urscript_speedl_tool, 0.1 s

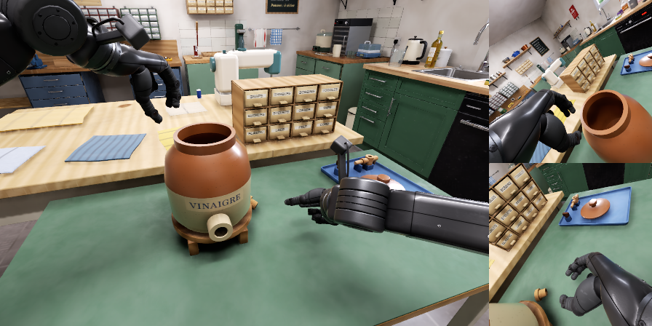R 123 368 452, -65 53 54, 75 39 53, 38, tips 15 20 124, 23 73 126, 6 73 125, -10 40 66, -21 39 59. L -157 142 460, 11 95 28, -33 30 -89, 36, tips 15 -21 124, 24 -72 125, 7 -73 125, -10 -40 66, -21 -39 59. Base. Camera 469, 0 50 87, 100 1 0

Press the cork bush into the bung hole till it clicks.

speedl(in_tool([0.027, 0.026, 0.099, 0.24, -0.29, -0.55]), a=5) # right
rq_move(154) # right
set_thumb([0.000, 0.000, 0.000]) # right
set_index([0.000, 0.000, 0.000]) # right
set_middle([0.000, 0.000, 0.000]) # right
set_ring([0.000, 0.000, 0.000]) # right
set_little([0.000, 0.000, 0.000]) # right
speedl(in_tool([0.000, 0.000, 0.000, 0.00, 0.00, 0.00]), a=5) # left
rq_move(160) # left
set_thumb([0.000, 0.000, 0.000]) # left
set_index([0.000, 0.000, 0.000]) # left
set_middle([0.000, 0.000, 0.000]) # left
set_ring([0.000, 0.000, 0.000]) # left
set_little([0.000, 0.000, 0.000]) # left
set_base([0.000, 0.000, 0.00])
